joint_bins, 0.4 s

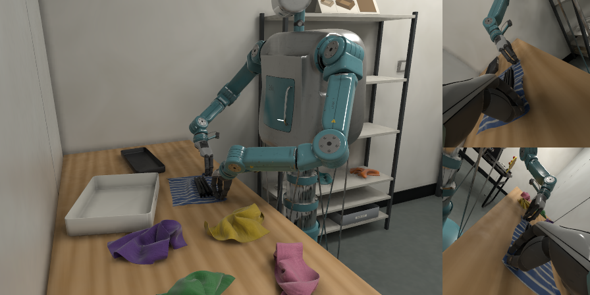R joints 21 51 -51 98 89 -43 -66, 344 -181 18, 2 14 -99, 17 98 14, 6, tips 15 37 124, 21 57 125, 4 57 125. L joints 28 29 -53 90 69 -50 -51, 381 52 16, 2 -14 -99, -14 98 -14, 0, tips 16 -42 123, 21 -54 124, 4 -56 124. Torso joints 377. Base. Camera 800 1097 532, -36 -89 -29, -92 38 -2

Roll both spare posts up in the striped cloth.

126 141 129 159 92 139 192 37 127 127 127 128 130 128 128 130 128 129 130 129 134 127 125 133 4 128 129 128 128 127 129 128 128 129 128 128 128 128
